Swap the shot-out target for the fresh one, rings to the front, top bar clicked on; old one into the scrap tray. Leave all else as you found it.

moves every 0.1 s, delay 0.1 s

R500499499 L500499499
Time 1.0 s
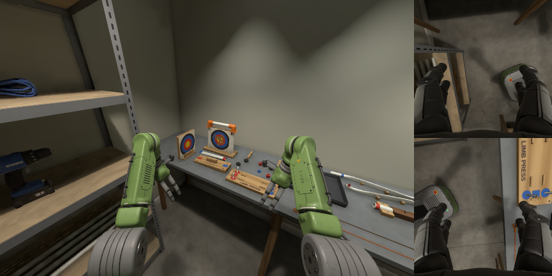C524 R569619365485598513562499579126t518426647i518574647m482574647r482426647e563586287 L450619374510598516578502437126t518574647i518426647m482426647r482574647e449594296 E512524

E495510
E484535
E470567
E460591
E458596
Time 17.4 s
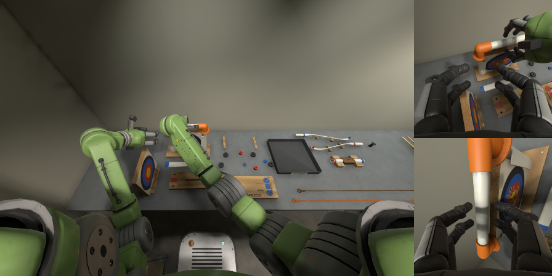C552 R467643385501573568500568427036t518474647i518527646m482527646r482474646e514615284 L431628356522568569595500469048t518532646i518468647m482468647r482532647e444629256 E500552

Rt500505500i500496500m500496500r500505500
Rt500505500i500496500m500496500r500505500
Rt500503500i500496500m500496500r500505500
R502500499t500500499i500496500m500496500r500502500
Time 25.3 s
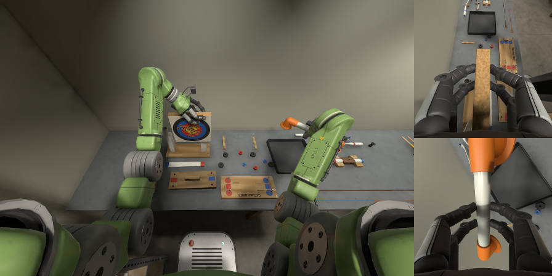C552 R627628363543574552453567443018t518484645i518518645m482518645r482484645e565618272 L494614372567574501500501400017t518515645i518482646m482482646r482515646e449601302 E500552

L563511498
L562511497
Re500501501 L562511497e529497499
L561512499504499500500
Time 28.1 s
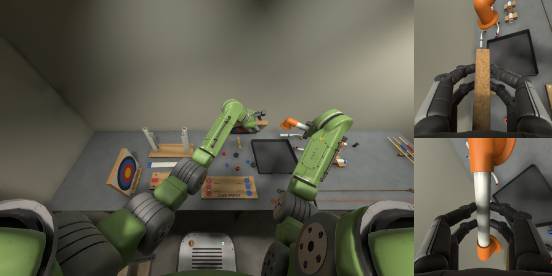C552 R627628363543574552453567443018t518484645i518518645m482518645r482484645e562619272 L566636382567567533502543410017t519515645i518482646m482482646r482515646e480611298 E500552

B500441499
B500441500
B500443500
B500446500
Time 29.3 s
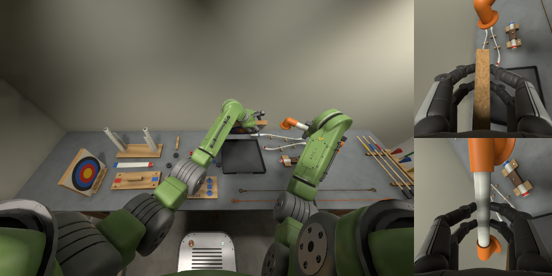C552 R625629363543574552453567443018t518484645i518518645m482518645r482484645e563619272 L564636382566567533502543410017t519515645i518482646m482482646r482515646e481611297 E500552

hold
hold
hold
hold
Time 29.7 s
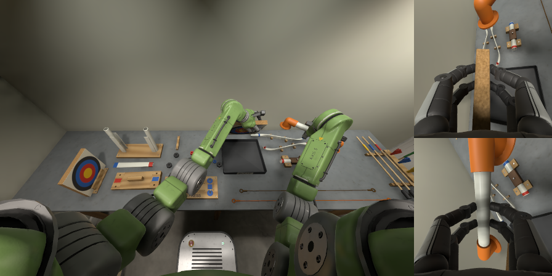C552 R626628363543574552453567443018t518484645i518518645m482518645r482484645e565619272 L565636383567567533502543410017t519515645i518482646m482482646r482515646e483611298 E500552

Rt500536478i500449457m500449457r500549465 L502506498
L500514498
L499526498500500501500
L499534499501500501500
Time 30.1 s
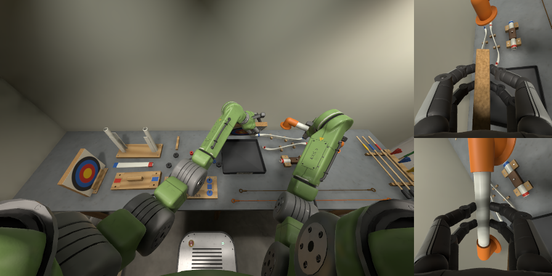C552 R626629363543574552453567443018t518483646i518517645m482517645r482483646e564619272 L565640382566567533502543410017t519515645i518482646m482482646r482515646e482612297 E500552

L500539499
Ri500450459m500450459r500550464 L500538500
L500534501
L499530501
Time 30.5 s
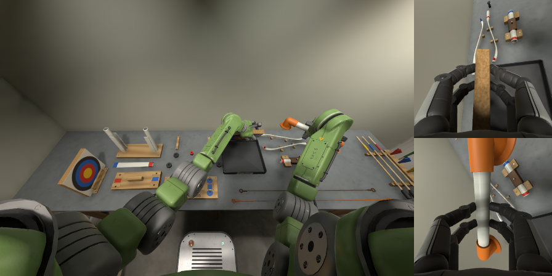C552 R626628363543574552453567443018t518483646i518517645m482517645r482483646e564619272 L567655383566568533501543410017t519515645i518482646m482482646r482515646e483615297 E500552

L498525501
L498520501
L498512500
L499506498t500478489i500535481m500535481r500466480
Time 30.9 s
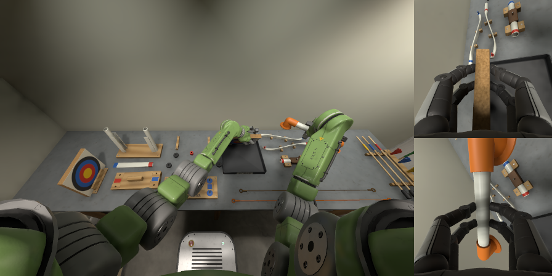C552 R626628362543574552453567443018t518483646i518517645m482517645r482483646e564619272 L566667384566568533501543410017t519515645i518482646m482482646r482515646e483615298 E500552

L499506493t500492497i500513495m500513495r500487495
L499509487t500501500i500500501m500500501r500500501
L498514481t500501500i500499500m500499500r500501500
L498518477t500501499i500498500m500499500r500501500
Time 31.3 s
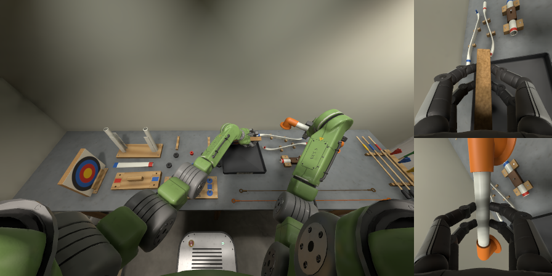C552 R626628363543574552453567443018t518483646i518517645m482517645r482483646e564619272 L567670381566567534501544410021t518518646i518482646m482480647r482517647e483617297 E500552

L499521477t500500499i500497500m500499499r500502499
L499523478t500503499i500494500m500497499r500507500
L499527479t500510499i500489500m500491499r500513500
L499529480t500517499i500484500m500484499r500518500
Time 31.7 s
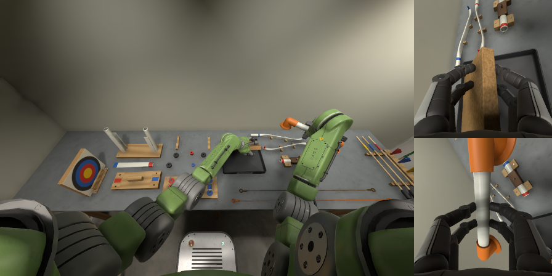C552 R626628363543574552453567443018t518483646i518517645m482517645r482483646e564619272 L567678374566568534501544410028t518523646i518479646m482475647r482519646e481624290 E500552

L499528483t500521499i500483500m500480499r500518500
L499527487t500518499m500487500
L499525489t500512499m500495500
L499525487t500499501m500501501r500503500
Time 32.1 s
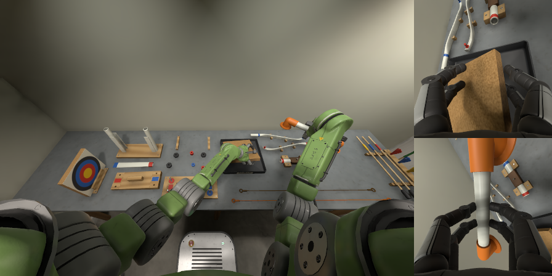C552 R626628363543574552453567443018t518483646i518517645m482517645r482483646e564619272 L567691367566568534501543410070t518547645i518461646m482457646r482540646e481627286 E500552

L499516485t500493501
Rr500550463 L499505486
R498498498 L498499490m500501500
L498498495
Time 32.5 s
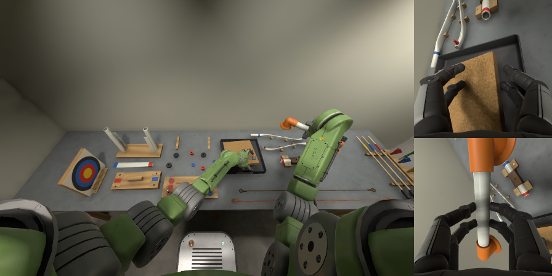C552 R626628363543574552453567443018t518483646i518517645m482517645r482483646e564619272 L567698362566568533501543410067t518542646i518460646m482458647r482542646e480630283 E500552

L499499498r500499500
hold
hold
hold
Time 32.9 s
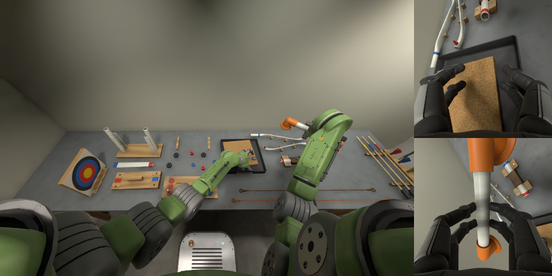C552 R626628363543574552453567443018t518483646i518517645m482517645r482483646e564619272 L567697361566568533501543410066t518542646i518460646m482459646r482542646e480630283 E500552

hold
L498498499
hold
L498499499
hold
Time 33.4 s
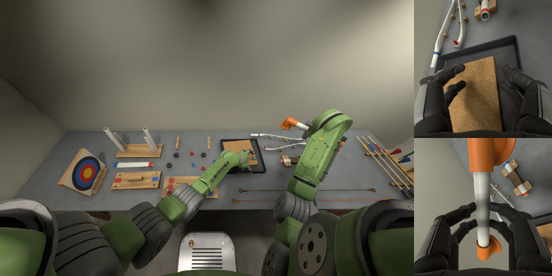C552 R626628363543574552453567443018t518483646i518517645m482517645r482483646e564619272 L567697361566568533501543410066t518542646i518460646m482459646r482541646e480630283 E500552

hold
L498491502
L496481504499499500500
L489466501499497499500
L481457496499494499500
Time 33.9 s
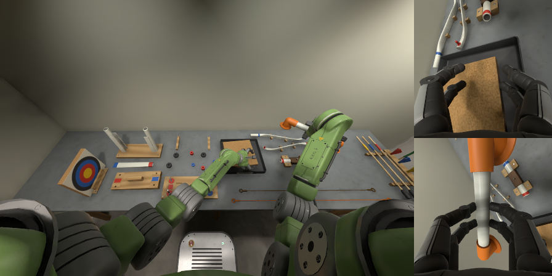C552 R626628363543574552453567443018t518483646i518517645m482517645r482483646e564619272 L566694362566568533502543410066t518542646i518460646m482459646r482541646e479630283 E500552

L472453488498491498500
L465454483497488497500t500497500i500503500m500503500r500497500
L456462483497486496500t500495500i500505500m500505500r500495500
L448470488497484496500m500505500r500495500
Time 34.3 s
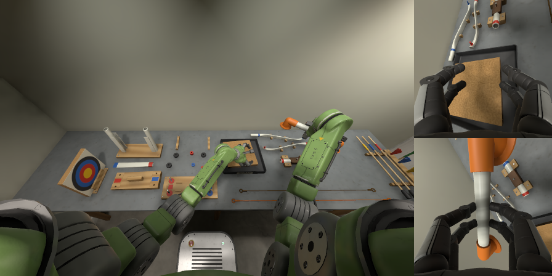C552 R626628363543574552453567443018t518483646i518517645m482517645r482483646e564619272 L556677359563567539514540409066t518541646i518460646m482459646r482541646e470635272 E500552

L442479491496483496500t500495500i500505500m500505500r500495500e472511470
L438483493496483496500t500495500i500505500m500505500r500495500e473509470
L437485494496482496500m500505500r500495500e475507470
L436485494496482496500t500496500i500506499m500507499r500493499
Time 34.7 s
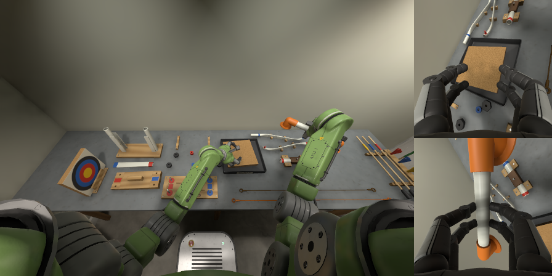C552 R626628363543574552453567443018t518483646i518517645m482517645r482483646e565619272 L533666356557566550536534413054t518535646i518465646m482465646r482535647e458639259 E500552

L436486493496482496500t500485497i500522495m500522495r500478495
L436486493496482496500t500496500i500506499m500506499r500494499
L437486494496481496500t500503501i500495501m500495501r500505501
L436486494496481496500t500508502i500488503
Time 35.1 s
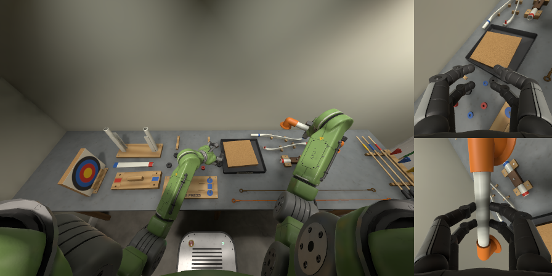C552 R627628363543574552453567443018t518483646i518517645m482517645r482483646e565619272 L511661354549566558556527422032t518526645i518477644m482477644r482523644e450640247 E500552

Ri500450460m500451460r500551462 L436486494496482496500
L436486494496482496500
L436485494496481497500
L436485494496481497500
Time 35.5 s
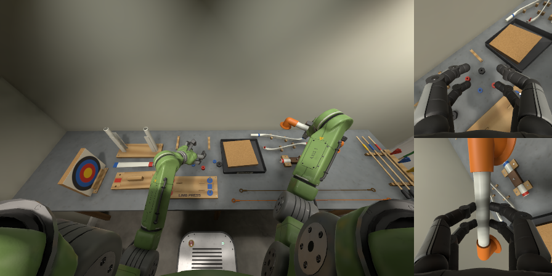C552 R627628363543574552453567443018t518483646i518517645m482517645r482483646e565619273 L482655352536567565577518439047t518532647i518468647m482468646r482532646e448638238 E500552

L437486494496482496500e505497495
L436486494496482496500e505498500
L436486495496481496500e504498506
L436487495496481497500
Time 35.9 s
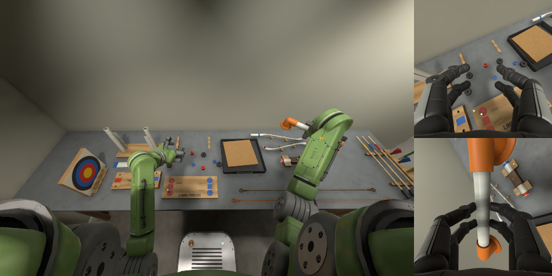C552 R627628363543574552453567443018t518483646i518517645m482517645r482483646e565619273 L456649349522569569591510460048t518532647i518468647m482468646r482532646e450636236 E500552

L436491496496482497500
L436495497496482496500
L440500498496483496500
L447503498497485497500
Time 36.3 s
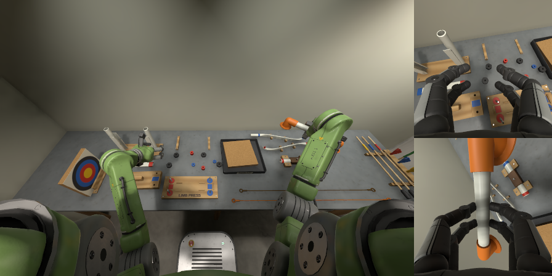C552 R627628363543574552453567443018t518483646i518517645m482517645r482483646e565619272 L433645348511571569598504481048t518532647i518468647m482468646r482532646e450635241 E500552

L462503499498489499500
L478502499499494500500
L491500499499497500500
hold
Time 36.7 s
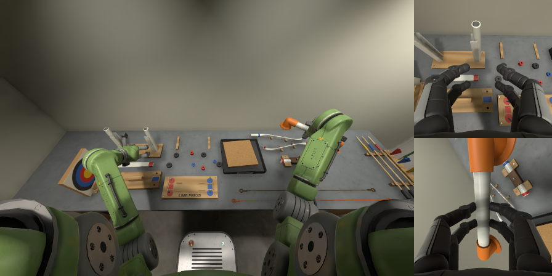C552 R627628363543574552453567443018t518483646i518517645m482517645r482483646e565619272 L414646348501574567600500498048t518532647i518468647m482468646r482532646e448634245 E500552

hold
L499500499
B500501500
B500505500
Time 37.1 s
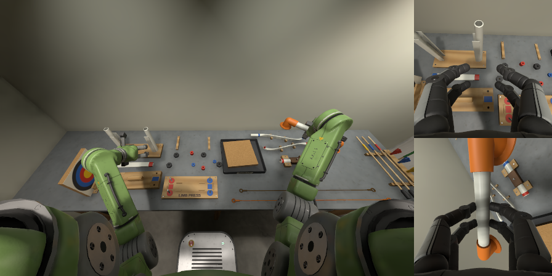C552 R627628363543574552453567443018t518483646i518517645m482517645r482483646e565619272 L413646348500574567600500500048t518532647i518468647m482468646r482532646e447634246 E500552

B500514500
B500524500
B500534500
B500543500
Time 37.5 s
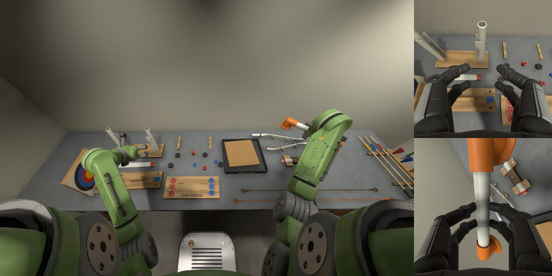C552 R626629363543574552452567443018t518483646i518517645m482517645r482483646e562619272 L412646348500574567600500500048t518532647i518468647m482468646r482532646e445634246 E500552

B500551501
B500557501
B501561500
B501564500
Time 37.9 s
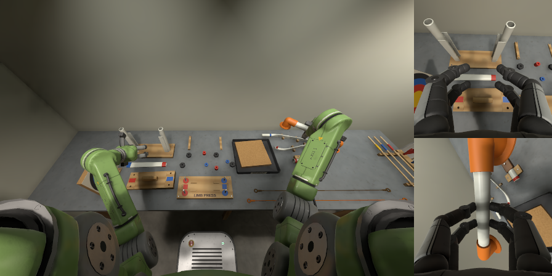C552 R626628363543574552453567443018t518483646i518517645m482517645r482483646e564619272 L412646348500574567600500500048t518532647i518468647m482468646r482532646e447634246 E500552

B501565500
B500565500
B500563500
B500560501
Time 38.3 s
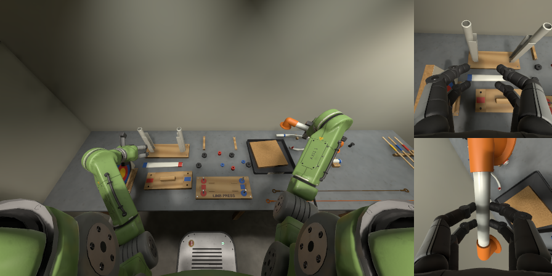C552 R627628363543574552453567443018t518483646i518517645m482517645r482483646e561619272 L413646348500574567600500500048t518532647i518468647m482468646r482532646e444634246 E500552

B500555501
B500548500
B500540500
B500531500
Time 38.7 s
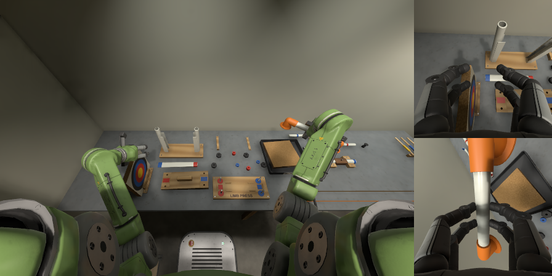C552 R627628363543574552453568443018t518483646i518517645m482517645r482483646e566619272 L413646348501574567600499500048t518532647i518468647m482468646r482532646e449634246 E500552

B500522500
L504498498 B500511500
hold
hold
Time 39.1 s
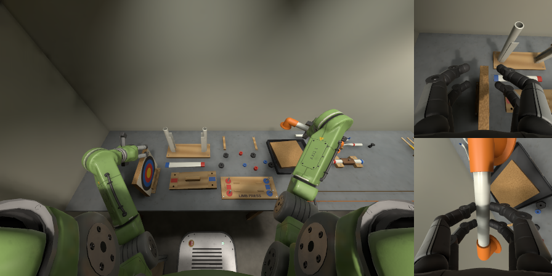C552 R627628363543574552453568443018t518483646i518517645m482517645r482483646e567619272 L414646348501574567600499500048t518532647i518468647m482468646r482532646e449634246 E500552

hold
hold
hold
hold
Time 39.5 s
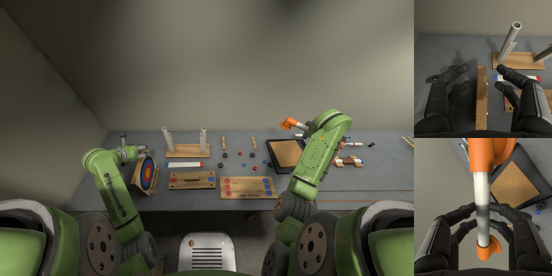C552 R626629363543574552453567443018t518483646i518517645m482517645r482483646e564619272 L412646348500574567600500500048t518532647i518468647m482468646r482532646e447634246 E500552

Rt500537477i500451461m500451461r500551461
hold
hold
L501500499
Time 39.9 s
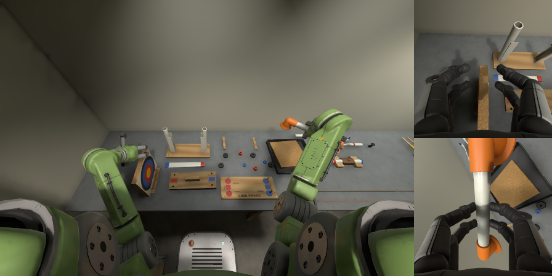C552 R627628363543574552453567443018t518483646i518517645m482517645r482483646e565619272 L413646348500574567600499500048t518532647i518468647m482468646r482532646e448634246 E500552

L500506499
L500515499
L500526500
L500534500t500497500i500503500m500502500r500498500
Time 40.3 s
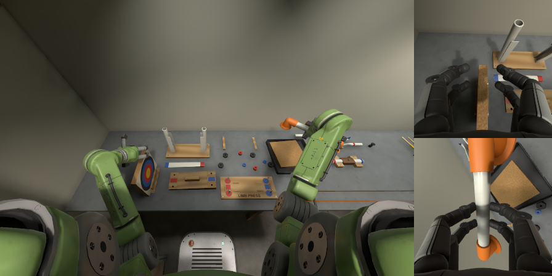C552 R626628363543574552453567443018t518483646i518517645m482517645r482483646e565619272 L413648348500574567600500500048t518532647i518468647m482468646r482532646e448634245 E500552

L500532499t500495500i500505500m500505500r500495500
L500526498t500495500i500505500
L500515499t500495500i500505500m500505500r500495500
L500508499t500495500i500505500m500505500r500495500
